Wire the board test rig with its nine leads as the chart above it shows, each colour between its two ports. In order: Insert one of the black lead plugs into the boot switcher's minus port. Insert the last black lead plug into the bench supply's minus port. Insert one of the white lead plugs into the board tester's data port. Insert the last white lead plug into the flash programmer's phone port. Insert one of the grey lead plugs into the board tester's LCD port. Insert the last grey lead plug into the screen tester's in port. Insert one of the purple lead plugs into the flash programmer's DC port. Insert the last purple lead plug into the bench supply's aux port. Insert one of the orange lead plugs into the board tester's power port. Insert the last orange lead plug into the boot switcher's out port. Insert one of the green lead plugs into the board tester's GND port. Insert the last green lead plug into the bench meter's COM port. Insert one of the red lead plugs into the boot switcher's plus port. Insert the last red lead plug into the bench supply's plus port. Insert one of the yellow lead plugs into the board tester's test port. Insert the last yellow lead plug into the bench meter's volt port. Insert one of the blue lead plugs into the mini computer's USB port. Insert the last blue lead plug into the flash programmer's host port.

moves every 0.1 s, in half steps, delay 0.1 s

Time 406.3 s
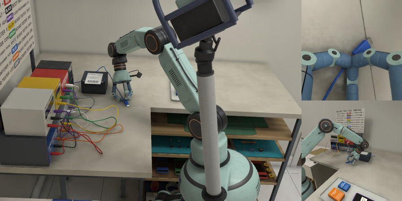C530 R483702595519584449434473430000t500492632i506503630m494505632e518611564

Rt500490501i509506502m491504501
hold
Rt500494501
Rt500496501m497501501
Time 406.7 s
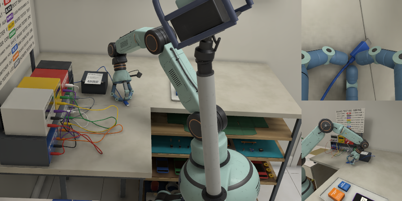C530 R483702594519584449434473430017t500484632i514508632m486508632e518611564

hold
Rt500497501
Rm498501500
Rt500497502m498501501
hold
R500498500
R500486500
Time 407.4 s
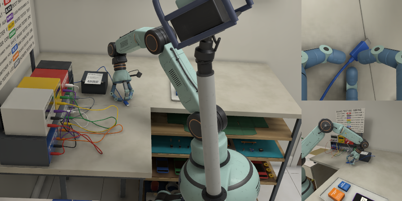C530 R483702594520584449434473430022t500481633i515509632m484510633e518611564

R500482500t500499501m500499500
Rt500502499m501499499
hold
hold
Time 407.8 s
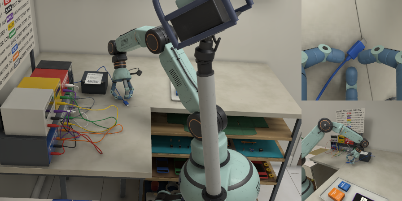C530 R483700594519584449434473430021t500481633i515509632m484509633e518610563

R496486506500498500500
R494474514500496500500
R491464518500492500500
R489460519500490500500
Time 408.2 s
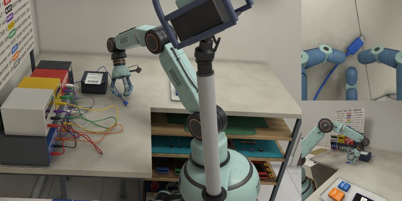C530 R482694597521584450436473428020t500482633i515509632m484509632e518610564

R491466518500490500500
R494476514
R496486506499496498500
hold
